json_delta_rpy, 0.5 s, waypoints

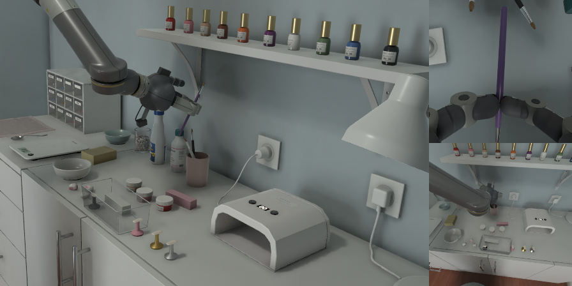R 439 -624 245, 64 -68 -35, 76 63 18, 0, tips 0 -13 158, 30 101 174, 0 10 160, -30 101 174. Camera -898 -767 543, 96 5 -29, 8 -100 6

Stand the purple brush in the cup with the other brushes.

{"arm": {"position": {"x": 28.1, "y": -43.3, "z": -33.1}, "rotation": {"roll": -10.4, "pitch": 2.5, "yaw": 21.3}, "thumb": {"thumb_x": 0.0, "thumb_y": 2.0, "thumb_z": 0.0}, "index": {"index_x": 0.0, "index_y": 0.8, "index_z": -0.4}, "middle": {"middle_x": 0.0, "middle_y": -4.0, "middle_z": -2.0}, "ring": {"ring_x": 0.0, "ring_y": 1.0, "ring_z": -1.0}}}
